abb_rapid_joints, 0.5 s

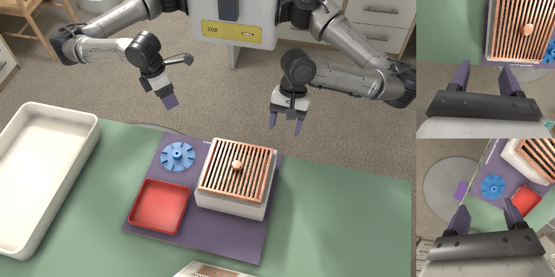R joints 88 38 -70 118 -81 94 -50, 433 -102 232, 2 22 -98, 75 65 16, 66. L joints 74 55 -55 128 -102 103 61, 453 247 221, 35 -4 -94, -9 -100 1, 58. Torso joints 301. Base. Camera 1107 296 1062, -54 -23 -81, -29 95 -8
T_ROB_R: MoveAbsJ [88.3,38.0,-70.2,118.5,-81.1,94.4,-50.0], vmax, fine, tool0;
T_ROB_R: g_MoveTo 66.0;
T_ROB_L: MoveAbsJ [74.2,55.5,-54.7,128.5,-102.1,102.9,60.6], vmax, fine, tool0;
T_ROB_L: g_MoveTo 58.0;
Set_torso [301.2];
Set_base [0.0,0.0,0.0];

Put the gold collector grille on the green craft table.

T_ROB_R: MoveAbsJ [88.0,39.9,-69.8,120.8,-80.5,94.2,-48.6], vmax, fine, tool0;
T_ROB_L: MoveAbsJ [79.5,40.0,-65.5,117.7,-116.3,100.3,68.0], vmax, fine, tool0;
Set_base [0.0,0.1,0.0];
